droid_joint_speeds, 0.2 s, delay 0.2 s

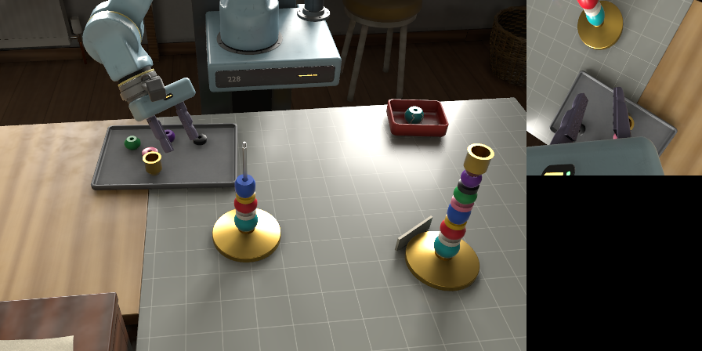R joints 10 39 -28 105 59 64 38, 595 -175 105, 49 37 -79, 61 -79 1, 40. Torso joints 449. Camera 1293 -91 656, -74 8 -67, 10 100 0

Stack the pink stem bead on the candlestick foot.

[0.47, 0.09, 0.09, 0.07, -0.32, 0.24, -0.64, 0.45, 0.000]
